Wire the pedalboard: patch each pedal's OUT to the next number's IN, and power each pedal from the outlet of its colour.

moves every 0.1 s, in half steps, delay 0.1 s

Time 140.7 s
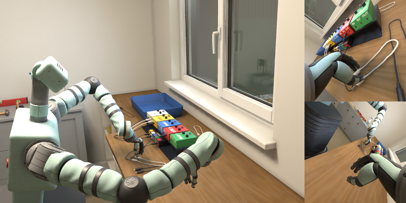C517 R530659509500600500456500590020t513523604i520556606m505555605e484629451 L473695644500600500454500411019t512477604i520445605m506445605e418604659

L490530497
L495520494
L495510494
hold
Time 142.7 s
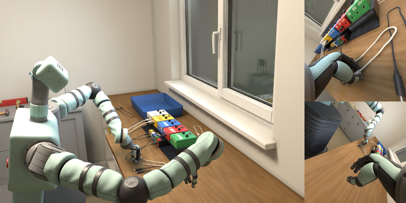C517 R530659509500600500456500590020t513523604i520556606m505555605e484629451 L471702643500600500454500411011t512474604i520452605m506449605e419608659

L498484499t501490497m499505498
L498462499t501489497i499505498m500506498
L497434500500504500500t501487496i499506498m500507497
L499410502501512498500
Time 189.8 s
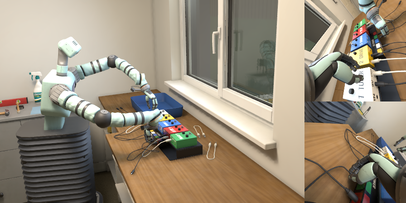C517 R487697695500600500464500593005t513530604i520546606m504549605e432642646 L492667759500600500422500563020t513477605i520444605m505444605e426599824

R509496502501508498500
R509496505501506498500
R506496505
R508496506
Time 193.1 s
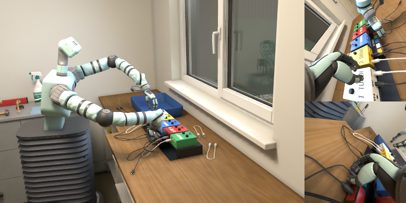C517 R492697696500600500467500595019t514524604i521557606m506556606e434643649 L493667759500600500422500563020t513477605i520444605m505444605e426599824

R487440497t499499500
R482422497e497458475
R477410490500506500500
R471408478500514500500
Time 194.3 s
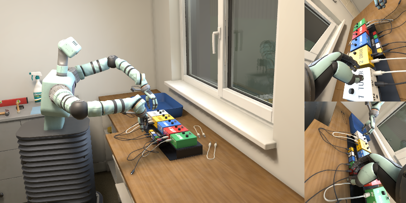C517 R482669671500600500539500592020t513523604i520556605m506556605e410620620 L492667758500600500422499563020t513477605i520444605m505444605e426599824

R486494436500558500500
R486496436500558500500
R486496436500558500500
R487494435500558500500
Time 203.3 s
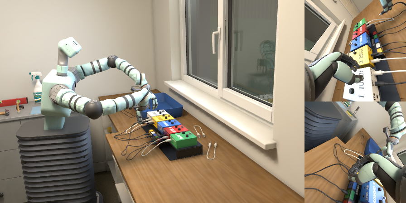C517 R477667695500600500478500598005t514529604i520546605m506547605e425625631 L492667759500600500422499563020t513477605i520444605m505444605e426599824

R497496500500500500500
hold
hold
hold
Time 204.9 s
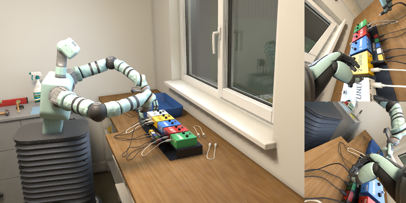C517 R482666681500600500472500596005t514529604i520546605m506547605e435625613 L494667746500600500419500558020t513477605i520444605m505444605e424599805

B500437524
B500437524
B500440522
B500446520
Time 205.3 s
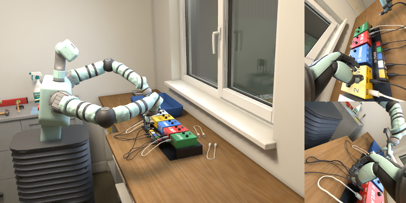C517 R489667667499600500466500594005t514529604i520546605m506547605e445625597 L497667732500600500415499553020t513477605i520444605m505444605e423599789

R496496505 B500454517
B500463514
B500474510
B500486506
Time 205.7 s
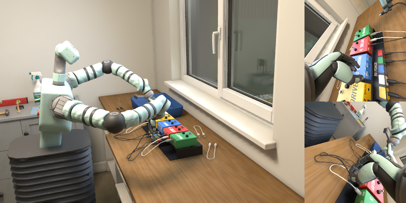C517 R497667653499600501461499592005t514529604i520546605m506547605e458625581 L501667718499600501412499548020t513477605i520444605m505444605e424599771

hold
hold
hold
hold
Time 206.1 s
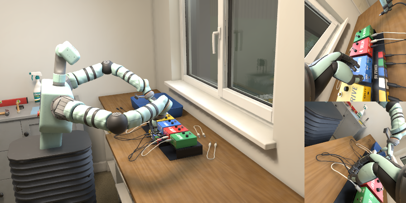C517 R497667653499600500460500592005t514529604i520546605m506547605e458625580 L501667718500600500412500548020t513477605i520444605m505444605e423599770

hold
hold
hold
hold
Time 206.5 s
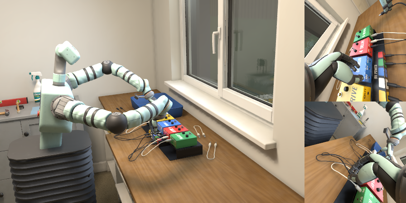C517 R497667652499600500460499592005t514529604i520546605m506547605e458625580 L501667717499600500412499548020t513477605i520444605m505444605e424599770

R506512505 L508502503498506499500
R518532506500498500500 L519506502498514499500
R530548510500496500500 L523506503500514500500
R536556512498496499500 L520504503500512500500
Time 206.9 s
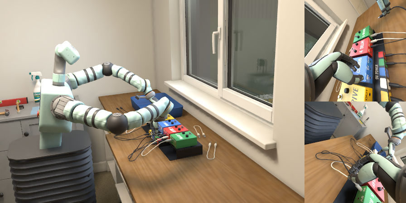C517 R499670653499600500460499592005t514529604i520546605m506547605e459627582 L503668718500600500415500552020t513477605i520444605m505444605e425603770

R536550512498496499500 L509500502
R533536513 L499498502500502497500
R529520512 L494496501
R524510511
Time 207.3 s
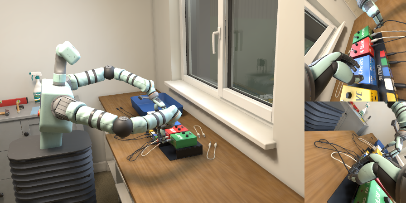C517 R508682656499600500457499590005t514529604i520546605m506547605e463634592 L506669718500600500418500557020t513477605i520444605m505444605e426607769

R514504505
hold
hold
hold
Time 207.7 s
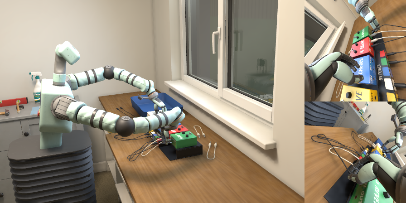C517 R512684657499600500457500590005t514529604i520546605m506547605e465635596 L506669718500600500418500557020t513477605i520444605m505444605e426607769

hold
R502494504
R506494505497498500500
R508496503
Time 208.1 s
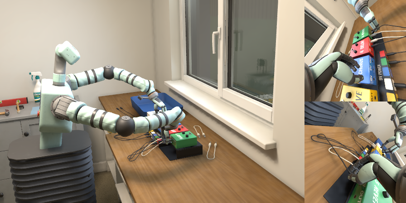C517 R513683657499600499457500590005t514529604i520546605m506547605e465635597 L506669718500600500418500557020t513477605i520444605m505444605e426607769

R508496503
R506496505
R506496505
R506496502
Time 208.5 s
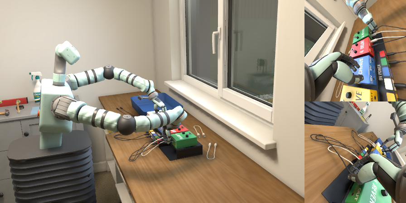C517 R514683658499600499456501590005t515529604i520546605m506547605e466635600 L506668718500600500418500557020t513477605i520444605m505444605e426607769

Rt499519493
hold
hold
R516498502i497489496m499489495
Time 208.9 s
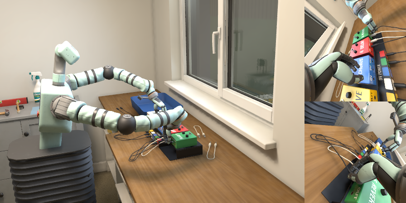C517 R515683658499600499456501590005t515530604i520547606m506547605e466635601 L506668718500600500418500557020t513477605i520444605m505444605e426607769

R529500502
R523500503t499519492i497488495
L502500501
hold
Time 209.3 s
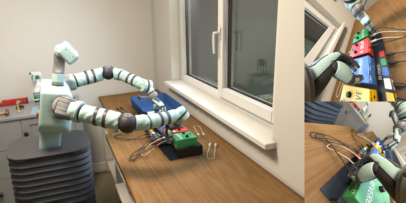C517 R517684658499600499456501590005t517532604i521550607m507549607e468635605 L505668718501600500418501557020t513477605i520444605m505444605e426607768

hold
R500496500t498513494i497489496m498490495
R490496500501502498500t499504499i499496499m499496499
R490496500t500499500i500501500m500501500
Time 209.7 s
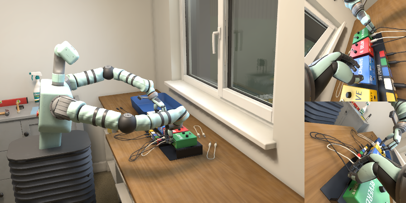C517 R517684658499600499456501590005t516532604i522549606m507549606e467635604 L506669718500600500418500557020t513477605i520444605m505444605e426607768

Ri500503500m500502500
Rt501499500i500503500m500503500 L493494500500500500500
Rt500499500i500503500m500503500
Rt500495500i500507500m500507500 L496496502
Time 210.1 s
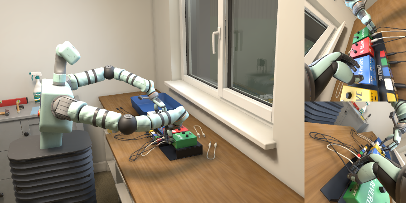C517 R516683658499600499456500590010t517529604i522552606m507551606e467635601 L506669718500600500418500557020t513477605i520444605m505444605e426607769

Rt498493500i499504499m499507499
Rt497495500
R496494502t497498500i499499499m499506500 L497498498
R492476501t498499500i499500500m499506501 L491496478500498500500
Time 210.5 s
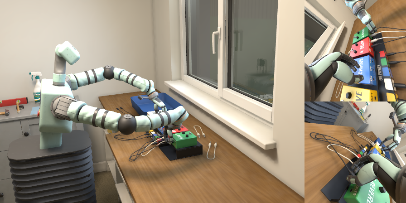C517 R516683657499600499457500590018t515524604i521556605m506554604e467635601 L506669718500600500418500557020t513477605i520444605m505444605e426607769

R487456497 L486494456500496500500
R474438488t499499500m499499500 L477492432500494500500
R467432474m500497500 L473492414500492500500e516470447
R476446449 L472492405500492500500e516464434
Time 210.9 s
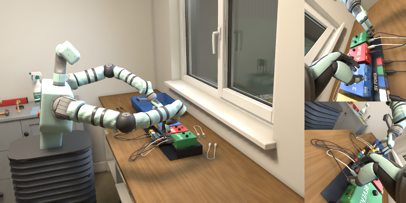C517 R513673656500600499456501590021t513523604i520556605m505558605e466631596 L503668706500600500416500554020t513477605i520444605m505444605e428603764

R491464427 L470492404500492500500e515474431
R498478433503500500500 L472494405500492500500e513480427
R500486454 L474494406498492499500e507478425
R497494478 L473494411498492499500
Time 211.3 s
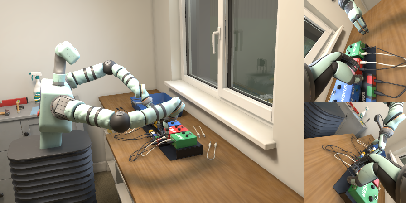C517 R511667642500600501457499590020t513523604i520556605m505556605e461626586 L498667685500600500412500548020t513477605i520444605m505444605e431595749

L475492418500492500500
L479492436500494500500
L484494455
R499496502 L490496477498498499500
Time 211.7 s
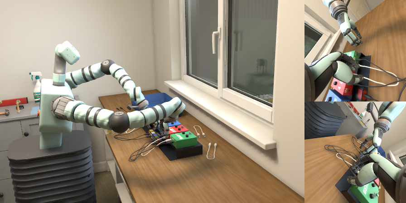C517 R511666640500600500457500590020t513523604i520556605m505556605e461626585 L494666668500600500410500544020t513477605i520444605m505444605e431592734

hold
L498496503500500500500
R496496502
hold
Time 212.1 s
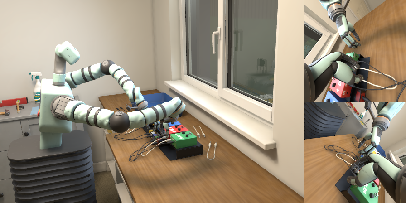C517 R511666640500600500457500590020t513523604i520556605m505556605e461626585 L493666667500600500410500543020t513477605i520444605m505444605e431592731

hold
hold
hold
R496498502
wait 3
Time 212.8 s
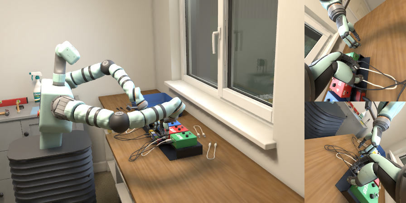C517 R511667640500600500457500590020t513523604i520556605m505556605e461626585 L493666667500600500410500543020t513477605i520444605m505444605e431592731

B500501503
B500506510
R496496502 B501512521
B501519533
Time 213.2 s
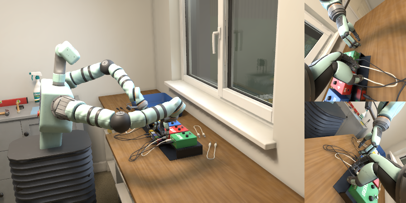C517 R511667647500600501454499589020t513523604i520556605m505556605e463626591 L493666673500600500408500540020t513477605i520444605m505444605e428592737

B501525544
B500530553
B500534561
B500537567
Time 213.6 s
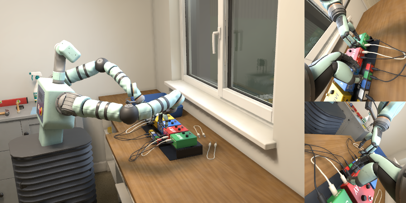C517 R509667685500600500440500580020t513523604i520556605m505556605e470626620 L487666707500600500403500525020t513477605i520444605m505444605e413592759

B500540572
B500542576
B500543577
B500542576
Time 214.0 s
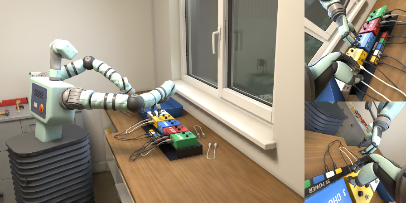C517 R498667730500600500426500567020t513523604i520556605m505556605e473626653 L472666747500600500400500506020t513477605i520444605m505444605e393592780

B500541574
L496496495 B500539571
B500536565
B500533558
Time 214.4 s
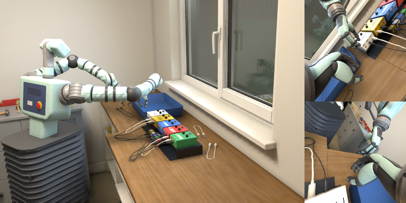C517 R475667776500600500413500549020t513523604i520556605m505556605e467626697 L445666788500600500401500483020t513477605i520444605m505444605e361592802

B501528549
B501522539
B500516529
B500509518
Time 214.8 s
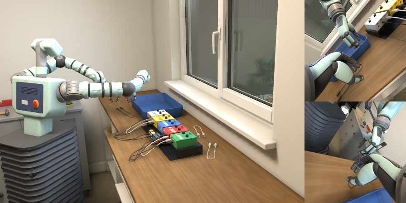C517 R455666803500600500407500536020t513523604i520556605m505556605e458626725 L424666810500600500405500470020t513477605i520444605m505444605e337592813

B501503507
B507499504
B518496508
B531494515
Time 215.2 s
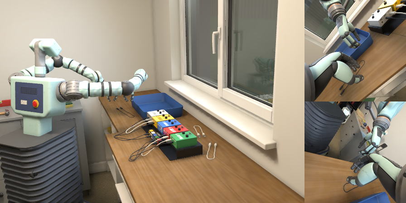C517 R453666809500600501406500533020t513523604i520556605m505556605e458626736 L422666815500600501406500467020t513477605i520444605m505444605e333592818

B541493521
B548492524
B552491526
B553491527
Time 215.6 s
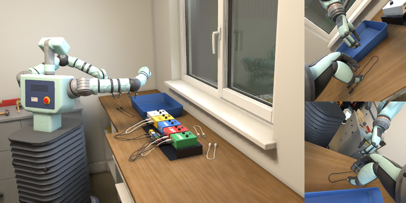C517 R458667833500600500404500527020t513523604i520556605m505556605e465626755 L427667837500600500408500461020t513477605i520444605m505444605e336593831

B552492527
B547493524
B539493520
B529495515
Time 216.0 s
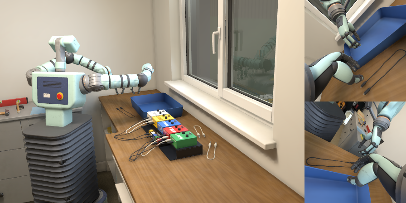C517 R462667862500600500402500519020t513523604i520556605m505556605e475626784 L430667863500600500411500454020t513477605i520444605m505444605e341592850

B518497509
hold
hold
hold
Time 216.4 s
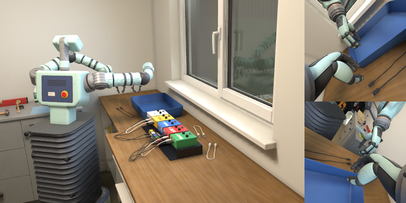C517 R463667870500600500401500517020t513523604i520556605m505556605e479625796 L431666871500600500412500452020t513477605i520444605m505444605e342591857

hold
hold
hold
hold
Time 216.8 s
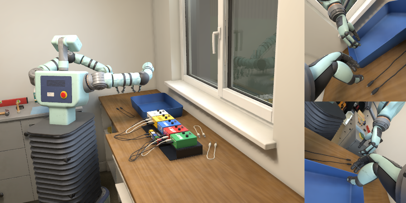C517 R463667869500600500401500517020t513523604i520556605m505556605e478626796 L431667870500600500412500452020t513477605i520444605m505444605e342592857

hold
hold
hold
L495522496
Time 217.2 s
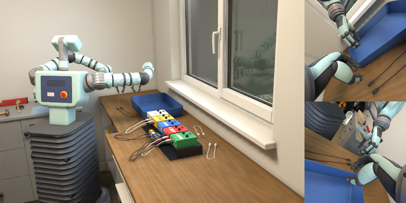C517 R463666869500600500402500517020t513523604i520556605m505556605e479626796 L431666870500600500412500452020t513477605i520444605m505444605e342592857

L493548492
L491568488
L491578485
L491566488500498500500
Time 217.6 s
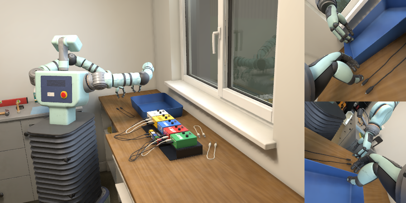C517 R463667869500600500401500517020t513523604i520556605m505556605e479626796 L430678869500600500412500452020t513477605i520444605m505444605e344597858

L492546491e514528495
L494522495
L497504498501500498500
hold
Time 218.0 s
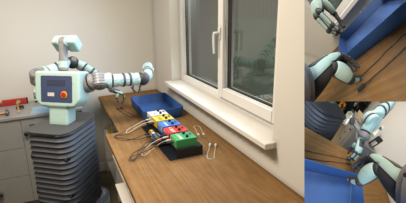C517 R463667869500600500402500517020t513523604i520556605m505556605e479626796 L429687867500600500413500451020t513477605i520444605m505444605e346602857

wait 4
L496496499
hold
hold
hold
L485508506
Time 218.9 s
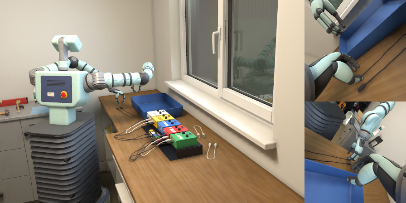C517 R463667869500600500402500517020t513523604i520556605m505556605e479626796 L429687868500600500413500451020t513477605i520444605m505444605e346602857

L472522516
L464536523
L462544526
L474542518
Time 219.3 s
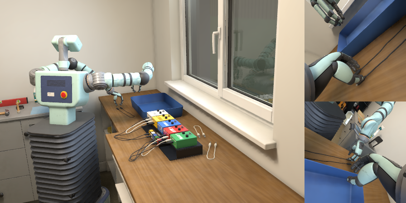C517 R463667869500600500402500517020t513523604i520556605m505556605e479626796 L424694872500600500413500451020t513477605i520444605m505444605e343605860

L488536506
L496526499
L497518498
hold
